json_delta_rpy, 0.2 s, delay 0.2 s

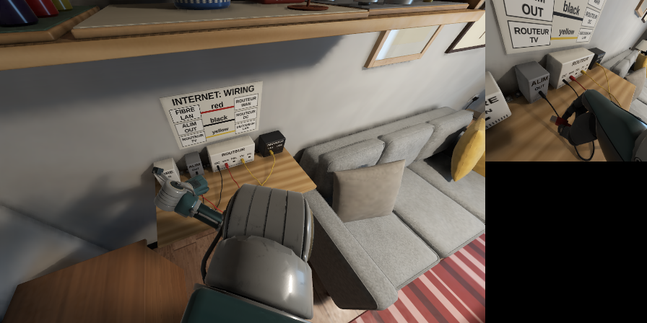R 369 -395 89, 33 -17 -93, -46 -89 0, 2, tips 15 35 124, 16 58 125, 7 44 64, -9 41 57, -21 40 52. Base. Head -75 48. Camera 72 -80 690, 17 -65 -74, -97 -26 0

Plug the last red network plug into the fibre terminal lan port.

{"arm": {"position": {"x": 35.2, "y": 8.1, "z": -10.5}, "rotation": {"roll": -0.1, "pitch": 0.6, "yaw": -8.0}, "grip": 0.00, "middle": {"middle_x": 0.1, "middle_y": 1.1, "middle_z": -1.0}, "ring": {"ring_x": -0.9, "ring_y": 1.0, "ring_z": -1.0}, "little": {"little_x": -0.5, "little_y": 1.0, "little_z": -1.0}}}
